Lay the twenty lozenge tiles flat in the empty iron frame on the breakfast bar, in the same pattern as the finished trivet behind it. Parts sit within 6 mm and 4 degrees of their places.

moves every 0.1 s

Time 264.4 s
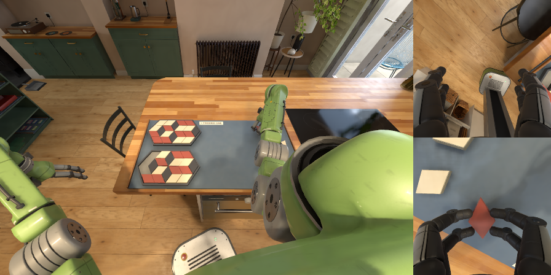C554 R574668388500600500422500437027t518478631i518520631m482520631r482479632e553617314 L363642297500600500575500567126t518574647i518426647m482426647r482574647e416604248 E475553

R452489480500497500500t500505497i500490496m500490495
R450493479499497500500
R451496479499497500500
R451499480499496501500
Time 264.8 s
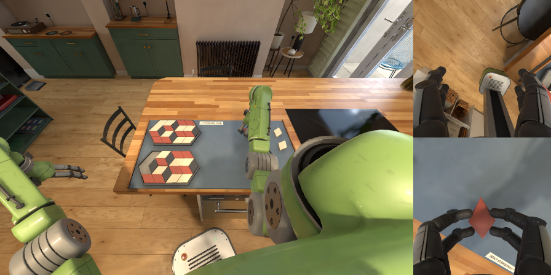C554 R553665380501600501425501434026t518478631i518520631m482520631r482478632e544621305 L363642297500600500575500567126t518574647i518426647m482426647r482574647e417604248 E475553

R451500480499496501500
R451500480499497501500
R451500480500497501500
R452500480500497500500
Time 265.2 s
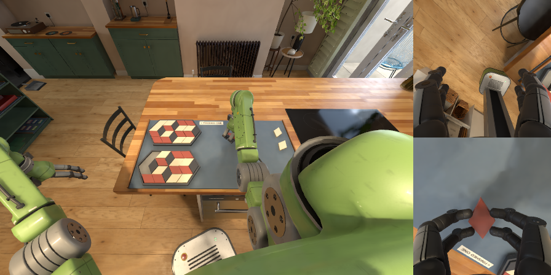C554 R532665372500600500429500430026t518478631i518520631m482520631r482478632e537624297 L363642297500600500575500567126t518574647i518426647m482426647r482574647e417604248 E475553

R452499480499497500500
R453499480499496501500
R452499480500496501500e486500491
R452500480500497501500e486497491 Le499501501
